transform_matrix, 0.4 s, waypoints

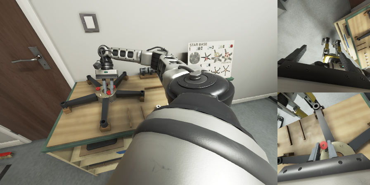R 424 -327 105, -28 45 -85, 84 54 0, 25. L 295 235 485, 0 0 -100, 0 -100 0, 110. Base. Head -60 42. Camera 82 -72 451, 37 -64 -67, -87 -50 0
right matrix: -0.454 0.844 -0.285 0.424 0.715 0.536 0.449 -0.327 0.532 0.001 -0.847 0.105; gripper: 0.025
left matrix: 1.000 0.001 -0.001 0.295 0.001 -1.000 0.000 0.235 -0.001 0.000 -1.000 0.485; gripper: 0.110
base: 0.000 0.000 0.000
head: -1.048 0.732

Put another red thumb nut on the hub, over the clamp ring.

right matrix: -0.454 0.844 -0.285 0.433 0.714 0.536 0.449 -0.342 0.532 0.001 -0.847 0.103; gripper: 0.000
head: -1.046 0.732
